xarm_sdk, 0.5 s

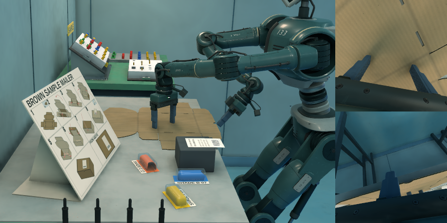R 306 -32 791, 63 7 -77, 0 100 9, 0. L 544 46 815, -2 2 -100, 72 70 0, 90. Base. Camera 642 1764 1398, -6 -95 -30, -100 5 4
right.set_servo_cartesian([306.3, -32.2, 791.0, 173.1, 38.9, 175.8])
right.set_gripper_position(0)
left.set_servo_cartesian([544.0, 45.7, 815.0, -179.9, -1.7, 134.2])
left.set_gripper_position(695)
base.move(0.0, 0.0, 0.0)

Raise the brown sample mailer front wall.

right.set_servo_cartesian([346.9, -33.8, 826.7, 169.0, 42.1, 173.0])
left.set_servo_cartesian([543.1, 46.0, 804.3, -179.6, -2.2, 134.1])
base.move(0.1, 0.0, 0.0)
